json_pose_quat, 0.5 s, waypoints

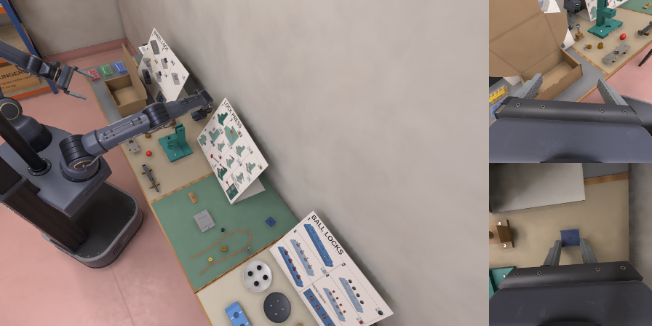R 641 -391 23, 19 29 -94, 84 -53 0, 37. L 393 87 187, 44 -73 -53, -90 -34 -28, 110. Base. Camera -271 -971 1253, 53 15 -84, 45 -89 12
{"right": {"position": [0.641, -0.391, 0.023], "rotation": [0.082, -0.863, -0.475, -0.153], "gripper": 0.037}, "left": {"position": [0.393, 0.087, 0.187], "rotation": [0.163, 0.678, -0.551, 0.457], "gripper": 0.110}, "base": [0.000, 0.000, 0.000]}

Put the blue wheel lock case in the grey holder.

{"right": {"position": [0.620, -0.375, 0.103], "gripper": 0.000}}
